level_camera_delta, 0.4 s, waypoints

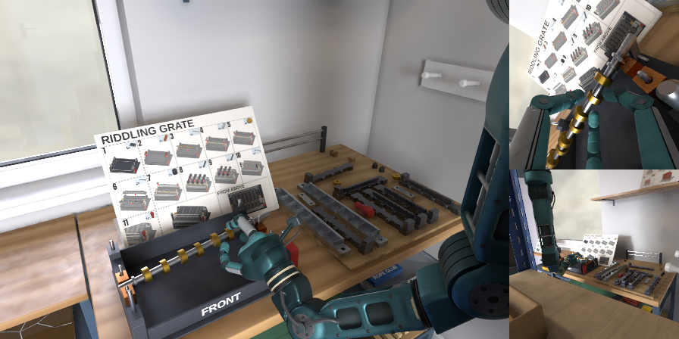R -49 473 589, -54 23 81, 17 97 -16, 36, tips 0 -26 152, 23 13 153, -22 13 153. Base. Camera 562, -1 46 89, 100 1 0

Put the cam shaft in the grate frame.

R490506515500501499501t500500500i500500500m501500500 B500500500
